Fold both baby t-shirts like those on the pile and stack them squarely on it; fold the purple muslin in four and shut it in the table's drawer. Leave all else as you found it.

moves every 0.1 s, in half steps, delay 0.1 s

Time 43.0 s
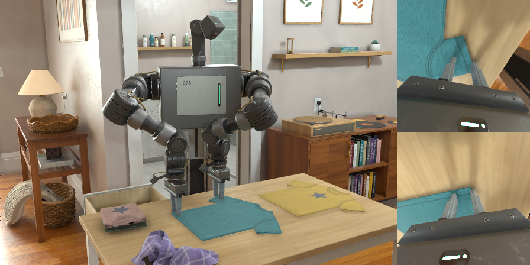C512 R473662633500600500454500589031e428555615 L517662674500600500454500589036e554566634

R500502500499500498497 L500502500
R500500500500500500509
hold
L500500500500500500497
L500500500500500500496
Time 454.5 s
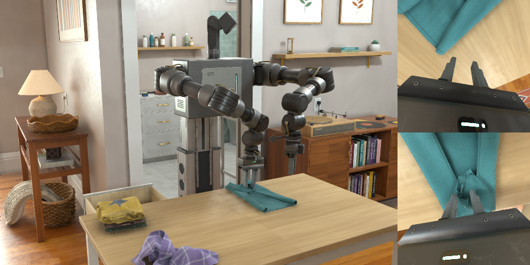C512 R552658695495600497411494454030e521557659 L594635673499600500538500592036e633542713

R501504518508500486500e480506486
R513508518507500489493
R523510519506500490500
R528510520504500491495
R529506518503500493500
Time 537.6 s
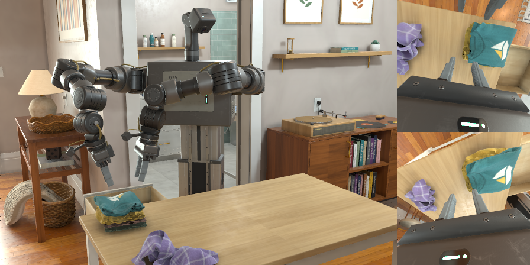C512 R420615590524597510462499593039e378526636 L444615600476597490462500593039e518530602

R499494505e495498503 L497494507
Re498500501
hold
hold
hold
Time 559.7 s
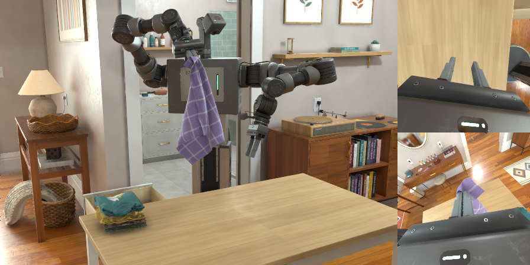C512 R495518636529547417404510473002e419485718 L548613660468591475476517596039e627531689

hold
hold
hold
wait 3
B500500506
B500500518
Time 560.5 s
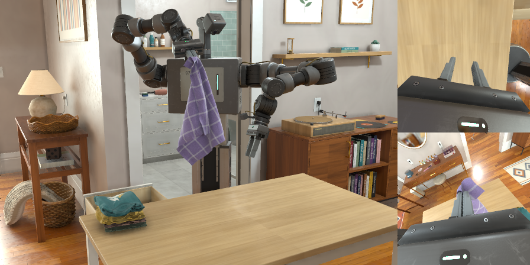C512 R495518636529547417404510473002e419485718 L548613660468591475476517596039e627531689

B500500531
R507500500 L505500501 B500500543
B500500553
B500500563
R504498502 B500500569
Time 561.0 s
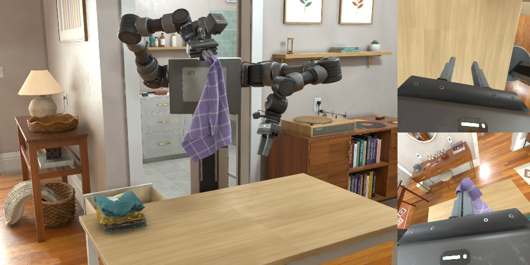C512 R515518635539547421409511461002e429485707 L564613665471592472464517592039e639531705

L501498502 B500500575
B499500576
L501500502 B499500579
B500500576
B500500573
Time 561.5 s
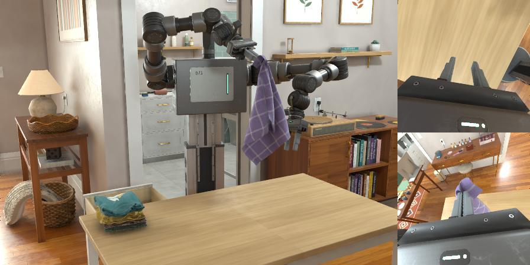C512 R559518643559547435422510438002e456485689 L597613685480591465441517579039e659531744

B499500567
R497500499 B499500558
B500500549
L497498499 B500500539
R496500498 B499500526
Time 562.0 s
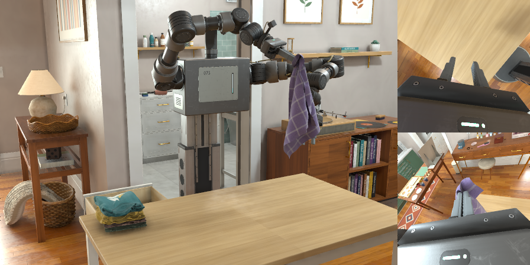C512 R593518659573547450439510421002e483485679 L621613710489591461424517563039e666531780

R495500496 L498500497 B499500513
R492500495 L495498496
hold
hold
hold
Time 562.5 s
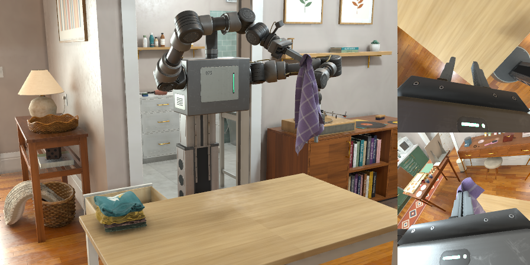C512 R599518663575547454443511418002e488485678 L624613715491591461421517559039e667531788

hold
hold
hold
hold
hold
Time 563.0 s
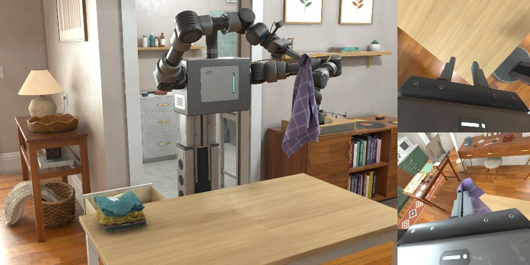C512 R599518663575547454443510418002e488485678 L624613715491591461421517559039e667531788

hold
hold
hold
hold
hold
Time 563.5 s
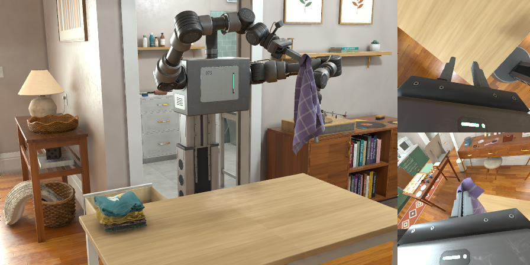C512 R599518663575547454443510418002e488485678 L624613715491591461421517559039e667531788

hold
hold
hold
hold
hold
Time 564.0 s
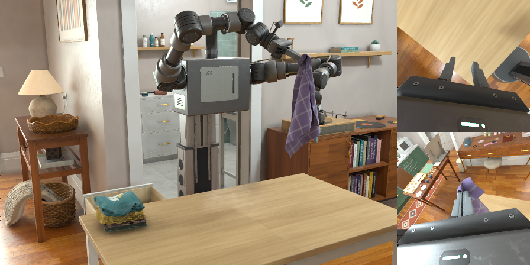C512 R599518663575547454443510418002e488485678 L624613715491591461421517559039e667531788

hold
hold
hold
hold
hold
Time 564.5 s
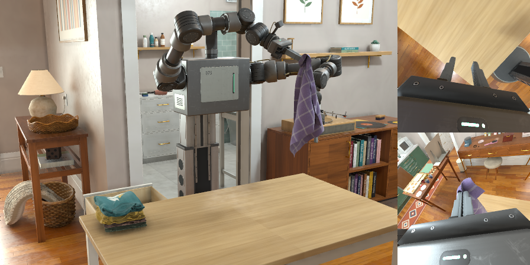C512 R599518663575547454443510418002e488485678 L624613715491591461421517559039e667531788

hold
hold
hold
hold
hold
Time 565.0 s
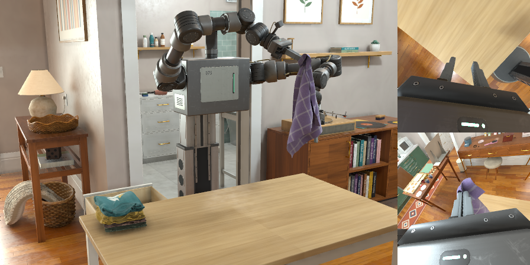C512 R599518663575547454443510418002e488485678 L624613715491591461421517559039e667531788

hold
hold
hold
hold
hold
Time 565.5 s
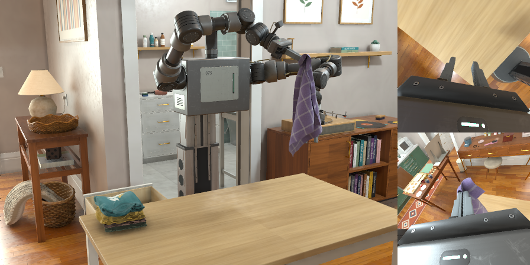C512 R599518663575547454443510418002e488485678 L624613715491591461421517559039e667531788

hold
hold
hold
hold
hold
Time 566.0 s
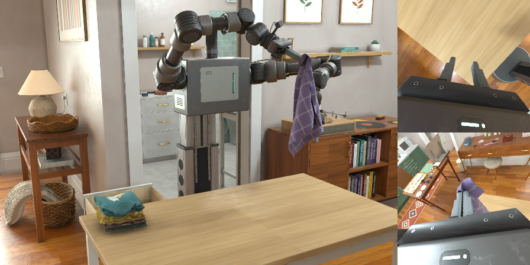C512 R599518663575547454443510418002e488485678 L624613715491591461421517559039e667531788

hold
hold
hold
hold
hold
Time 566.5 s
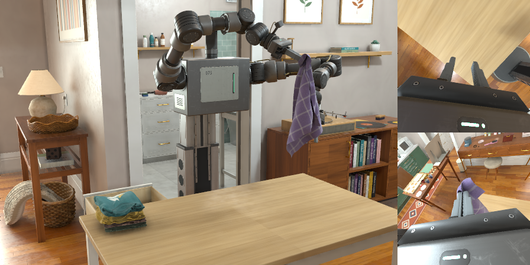C512 R599518663575547454443510418002e488485678 L624613715491591461421517559039e667531788

R497500499502502499500
R493502500504504500500 L497498499
R488504500509506499500 L492498498498500501500
R484506500513508502500 L489496497498502504500
R478508499515512502500 L486496497496502505500
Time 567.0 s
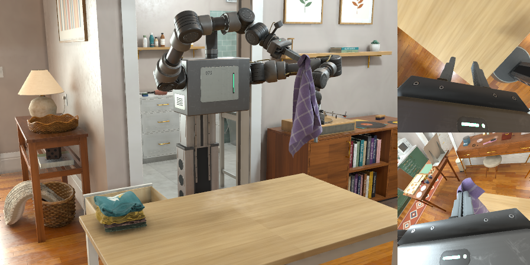C512 R598519663574548453441513420002e487485678 L624613714491591460421517559039e667531788

R474508499517514501500 L485496495496502505500
R475510501519514500500 L484496496
R474510499521514499500 L484496496498502504500
R474510499519514500500 L481496495496502505500
R473510498520514502500 L481496495496502505500
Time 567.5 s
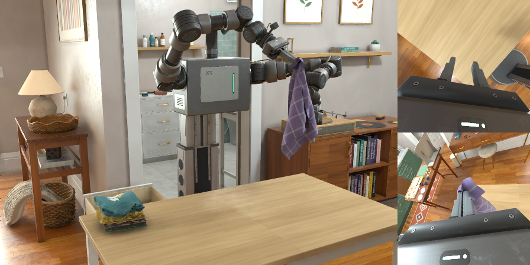C512 R592521663569556453433524430002e486484678 L620612713487590458421516560039e667532788

R475510501520514502500 L482496497496502505500
R475510501519516500500 L484494496496502505500
R475510501519516500500 L484496496496502505500
R475510501519514500500 L483496494
R475510501520514502500 L481496495498502504500
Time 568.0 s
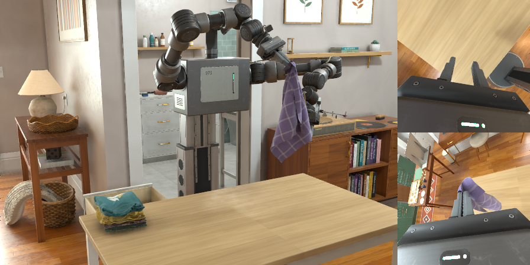C512 R586524663562564455425534443002e485484678 L616611712483588455422515560039e667533788

R475512501520514502500e490488506 L480494493496502505500
R475510501520516502500e486480511 L481494495496502505500
R474510504519516500500e482476513 L482494497496500505500
R475510505519514500500e482480513 L482494497496502505500
R476510503521514499500e484488507 L481496495496502505500
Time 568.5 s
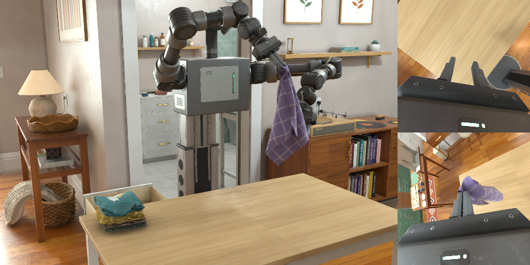C512 R580527663556572459418541460002e482481679 L611610711479586453422514561039e667534787

R475510501522514501500e488496500 L480496493
R475510501520514502500 L480494493498502504500
R476512503519514500500e488496500 L478494494496502505500
R476512503519516500500e484490505 L479496496496502505500
R477510504519516500500e486490504 L479494496496502505500
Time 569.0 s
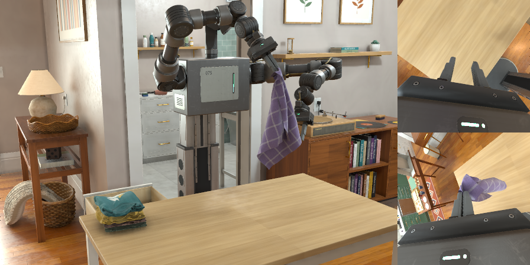C512 R574529663551579465414546477002e478480679 L607609709475584451422513562039e666535785

R475508505517516501500e490498499 L479494496496502505500
R474512504515518502500e493502497 L479494496496502505500
R475512501515518502500e497500499 L478496494497502507500
R478512502514520503500e494492506 L478494494497502507500
R476510503514520503500e493486511 L478496494497502507500
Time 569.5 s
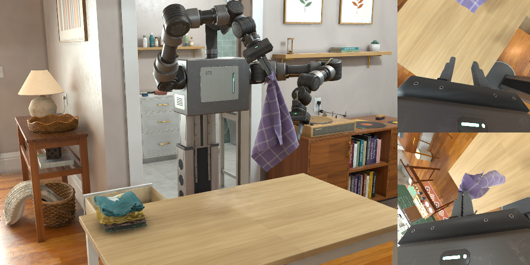C512 R568532664545584470412547497002e476479679 L601608708471581449423512562039e666536784

R475510505514520503500e493488509 L476494495497502507500
R474510504514520503500e493494504 L476494495497502507500
R476512503515520502500e493494504 L476492495497502507500
R476512503515520502500e492490510 L478494494497502507500
R476512503514520503500e492490507 L475494494498502508500
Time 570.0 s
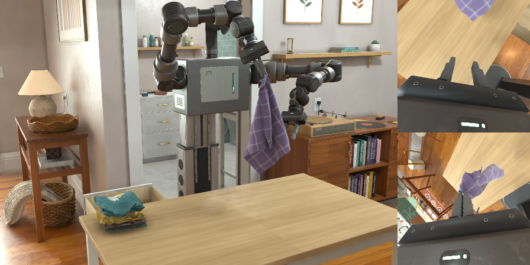C512 R562535665538588473412544517002e474476681 L596606707466578447423509563039e666537782

R477512504514520503500e494498501 L475494496498502508500
R477512504514520503500 L475494496497502507500
R477512504514520503500 L475494494497502507500
R477512504514518503500e491496501 L475492494497504507500
R477512504514518503500e487490505 L475492494497504507500
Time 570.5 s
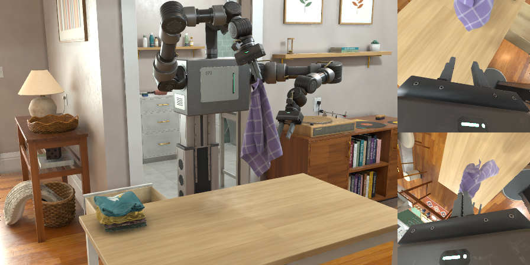C512 R556538666532592477415538537002e472476681 L590605706460574446424506564039e665539780

R476512507514520503500e489494504 L474492495497502507500
R476510507513520502500e489502497 L474494495497502507500
R475512505515520502500e489506493 L474494495497502507500
R477512504515520502500 L474494495497502507497
R477514504514520503500 L474494495497502507500
